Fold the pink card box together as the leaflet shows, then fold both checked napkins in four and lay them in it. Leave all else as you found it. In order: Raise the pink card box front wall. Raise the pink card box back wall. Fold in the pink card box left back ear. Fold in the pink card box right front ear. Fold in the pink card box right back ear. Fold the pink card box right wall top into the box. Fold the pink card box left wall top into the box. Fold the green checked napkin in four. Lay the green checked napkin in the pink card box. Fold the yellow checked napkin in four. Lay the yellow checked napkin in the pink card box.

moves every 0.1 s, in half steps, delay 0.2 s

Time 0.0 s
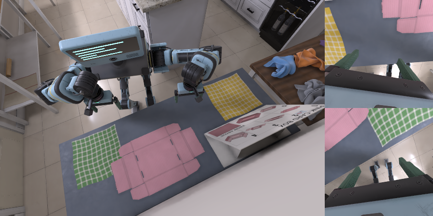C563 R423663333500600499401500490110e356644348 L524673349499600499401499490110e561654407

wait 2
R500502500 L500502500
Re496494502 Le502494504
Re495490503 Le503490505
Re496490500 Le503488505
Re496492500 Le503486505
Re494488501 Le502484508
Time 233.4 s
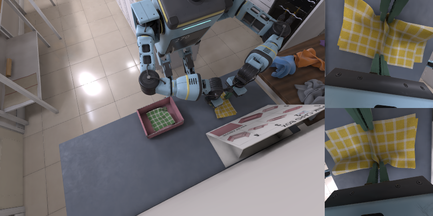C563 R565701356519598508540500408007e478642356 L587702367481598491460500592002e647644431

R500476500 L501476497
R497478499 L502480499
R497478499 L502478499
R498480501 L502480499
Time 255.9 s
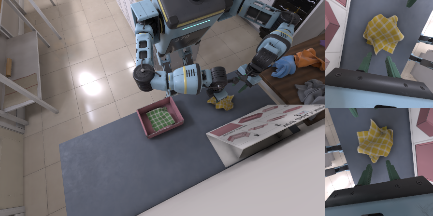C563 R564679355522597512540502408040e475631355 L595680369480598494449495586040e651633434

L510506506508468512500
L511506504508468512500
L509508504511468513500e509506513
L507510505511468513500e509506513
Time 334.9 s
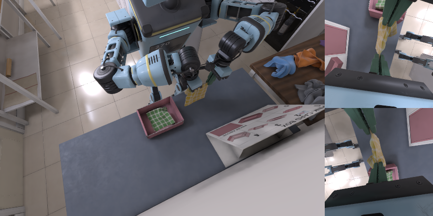C563 R526652350518598507540500408002e441615341 L547653359480598492461500592004e613610416

B500461501
B500462500
L502500499 B500464500
B500465500
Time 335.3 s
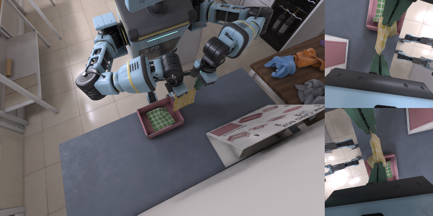C563 R511652344518598508540500408002e426615334 L531652352480598492460500592004e598610410

B500466500
B500467500
B500470500
B500472500
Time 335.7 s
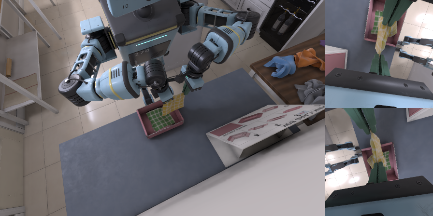C563 R496652337518598508540500408002e411615328 L517652346480598492461500592004e583610403

B500475500
B500478500
B500481500
B500484500
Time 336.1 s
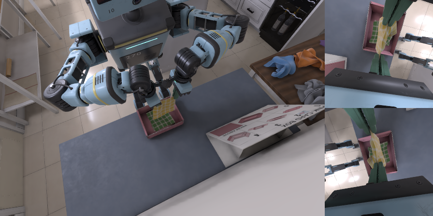C563 R485652332518598508540500408002e400615323 L505653341481598492460500592004e572610398

B500487500
B500490500
B500494500
hold
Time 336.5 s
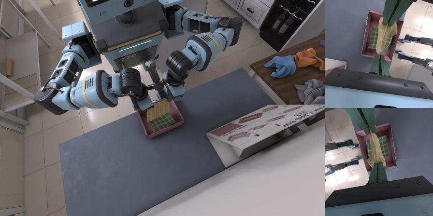C563 R478652329518598508540500408002e393615320 L499653338481598492460500592004e565610395

hold
hold
hold
hold
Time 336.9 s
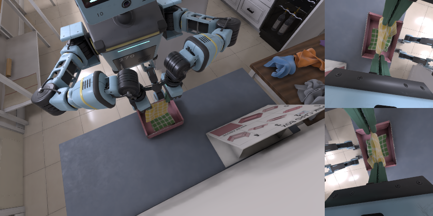C563 R477652329518598508540500408002e392615320 L497653338480598492460500592004e564610395

hold
hold
hold
hold
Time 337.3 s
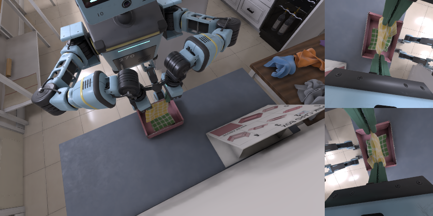C563 R477652329518598508540500408002e392615320 L497653338480598492460500592004e564610395

hold
hold
hold
hold
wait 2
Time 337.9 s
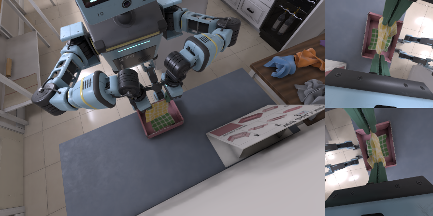C563 R477652329518598508540500408002e392615320 L497653338480598492460500592004e564610395

hold
hold
hold
hold
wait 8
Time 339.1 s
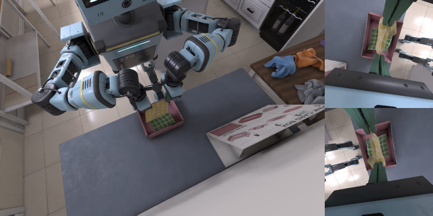C563 R477652329518598508540500408002e392615320 L497653338480598492460500592004e564610395

hold
hold
hold
hold
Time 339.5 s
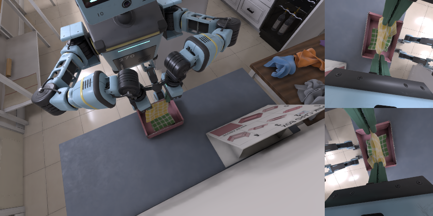C563 R477652329518598508540500408002e392615320 L497653338480598492460500592004e564610395

hold
hold
hold
hold
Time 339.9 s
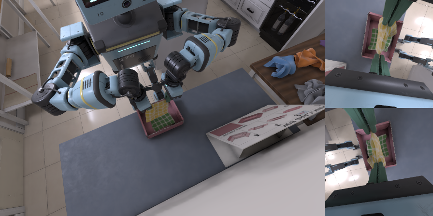C563 R477652329518598508540500408002e392615320 L497653338480598492460500592004e564610395

hold
hold
hold
hold
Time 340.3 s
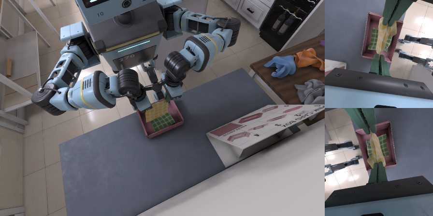C563 R477652329518598508540500408002e392615320 L497653338480598492460500592004e564610395

hold
hold
hold
hold
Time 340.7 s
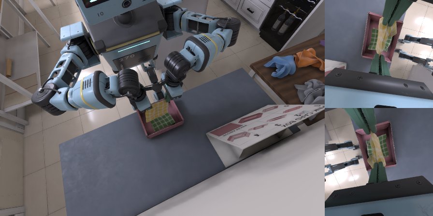C563 R477652329518598508540500408002e392615320 L497653338480598492460500592004e564610395

hold
hold
hold
hold
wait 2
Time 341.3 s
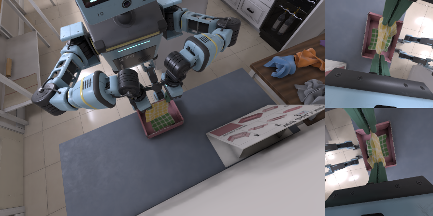C563 R477652329518598508540500408002e392615320 L497653338480598492460500592004e564610395

hold
hold
hold
hold
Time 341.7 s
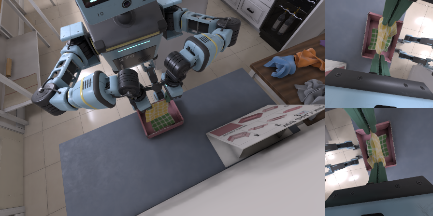C563 R477652329518598508540500408002e392615320 L497653338480598492460500592004e564610395

hold
hold
R496500506 L496500506
R491500513 L491500513
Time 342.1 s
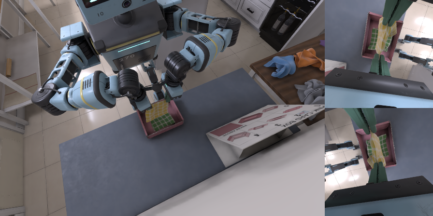C563 R477652329518598508540500408002e392615320 L497653338480598492460500592004e564610395

R485502523 L485502523
R482504531 L482504531
R478506538 L479504539
R477506543 L476506546
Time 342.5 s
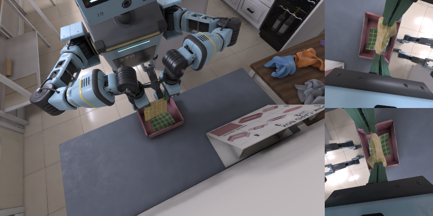C563 R475652332518598507540500408002e390615320 L496653341481598492460500592004e564610395

R475506548 L475508548
R474508551 L475508548e504490507
R475510548 L475508548
R476510546 L474510546
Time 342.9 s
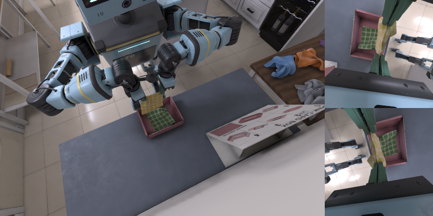C563 R469654342518598507540499408002e387615320 L490655351481598491460500592004e565610397

R478514540e489498501 L478514540
R480516537e489496501 L481518534
R486520529 L485522528
R490524521 L490524521
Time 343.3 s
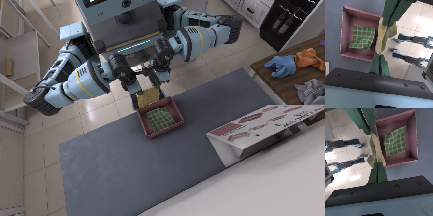C563 R464657352518598507540499408002e384615320 L485657361481598491460500592004e566609397

R495526512 L495524512
R498526505 L498526505
R499526498 L502526499
R503524492 L504524494
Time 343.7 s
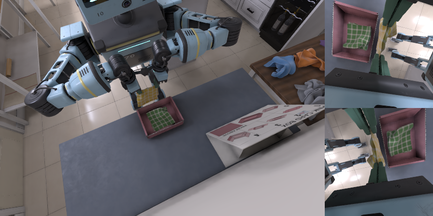C563 R462662356518598507540500408002e383617320 L483662365481598492460500592004e566611397

R507520483 L506520486
R509518478 L509516478
R511516472 L513516471e496504497
R513516469 L515516468
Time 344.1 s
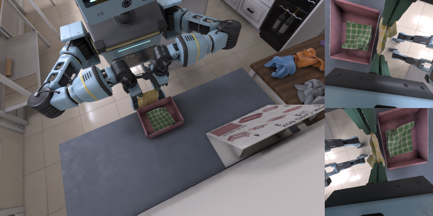C563 R463666354518598507540500408002e383620319 L484667363481598492460500592004e566614396

R516518465 L516518465
R517522462 L517522462
R518526460 L519526462
R518528460 L518528460
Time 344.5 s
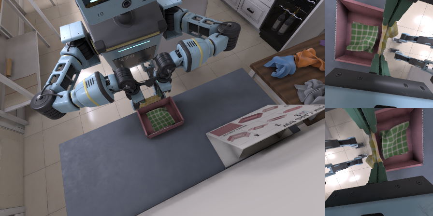C563 R467671346518598508540500408002e383623319 L487671355481598492460500592004e566616396

R515530463e509510500 L515530463
R513528469 L513526469
R508516480 L509516482
L504506494
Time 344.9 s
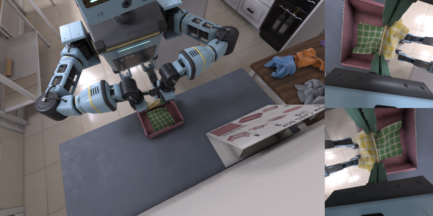C563 R470677338517598508540500408002e385627319 L491677347481598492460500592004e566621395

hold
hold
hold
hold
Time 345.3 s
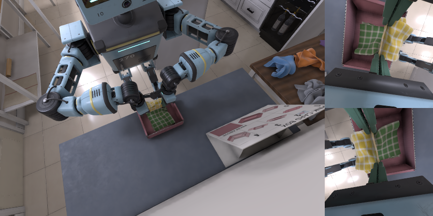C563 R471678336518598507540500408002e385628319 L491679345481598492460500592004e565622394

hold
hold
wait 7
R505508493 L505506493
R510514484 L508514485
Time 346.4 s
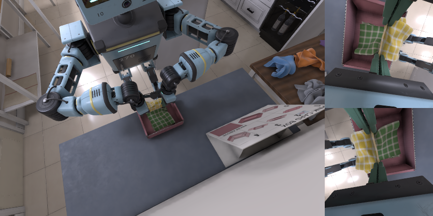C563 R471678336518598507540500408002e385627319 L491679345481598492460500592004e565622394

R513518480 L513520480
R512520479 L513520480
R512522479 L512520479
R512520479 L512520479
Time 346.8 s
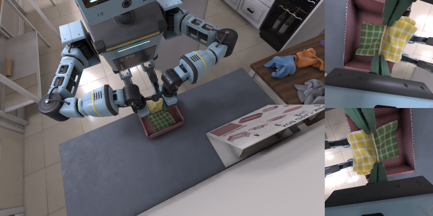C563 R473681334518598508540500408002e386629319 L493681343481598492460500592004e565624394

R513520478 L513520478e496504496
R513520478 L513520478
R510522479 L512520479
R508524480 L510522479
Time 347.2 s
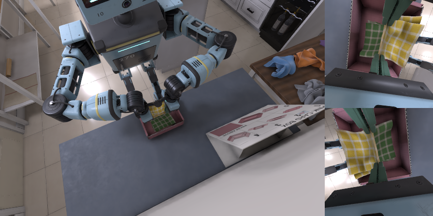C563 R475685329518598508540500408002e389632319 L496686338480598492460500592004e564626393

R508524480 L510518479
R510522479 L508518480
R508522480 L506518481
R507520483 L507516483
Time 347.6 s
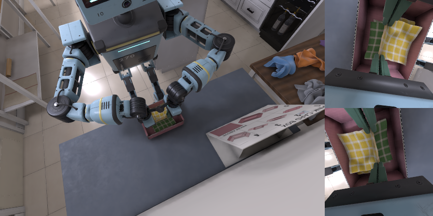C563 R477690325518598508540500408002e391634319 L498690334480598492460500592004e563628392

R506518486 L506512486
R505514488 L505510488
R503508492 L504508494
hold
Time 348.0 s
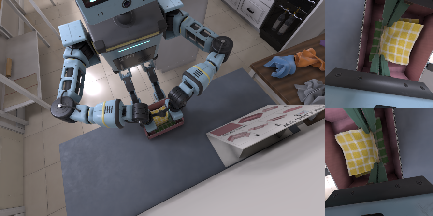C563 R479695321518598508540500408002e392637319 L500694329480598492460500592004e562631391

hold
L500498500
hold
hold
hold
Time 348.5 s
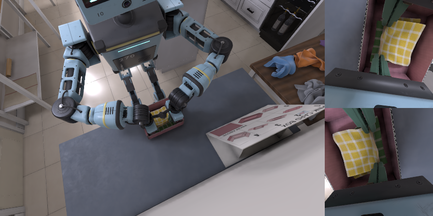C563 R480696320518598508540500408002e393637319 L500695329480598492460500592004e562631390

L500498500
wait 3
R500500500500500500515 L500500500502500499506
R500500500500500500508 L501500497
R501500497500500500511 L501498497500500500507
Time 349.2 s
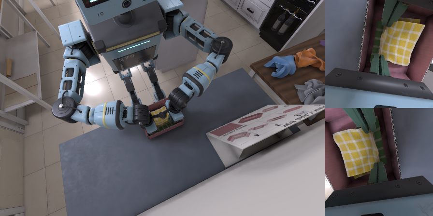C563 R480696320518598508540500408002e393637319 L500694328480598492460500592004e562631390

R501498497
R502496499500498500506 L501496497
R500494500 L501494497
R500492500e502488499 L500492500
